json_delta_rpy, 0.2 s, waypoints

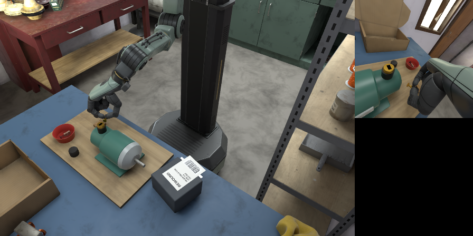R 618 103 85, 13 12 -98, 60 -80 -1, 1, tips 22 41 129, 24 68 131, 8 54 76, -13 51 68. Base. Camera 976 764 771, -54 -47 -70, -66 75 0

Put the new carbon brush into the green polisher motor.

{"arm": {"position": {"x": 1.5, "y": 4.0, "z": 31.9}, "rotation": {"roll": 7.6, "pitch": -8.3, "yaw": 7.5}, "thumb": {"thumb_x": 1.0, "thumb_y": 7.8, "thumb_z": -3.4}, "index": {"index_x": 1.2, "index_y": -6.9, "index_z": -3.5}, "middle": {"middle_x": 0.0, "middle_y": -0.7, "middle_z": 0.5}, "ring": {"ring_x": 0.0, "ring_y": -0.8, "ring_z": 0.5}}, "base": {"forward": -0.2, "left": 0.0, "turn_left": 0.0}}
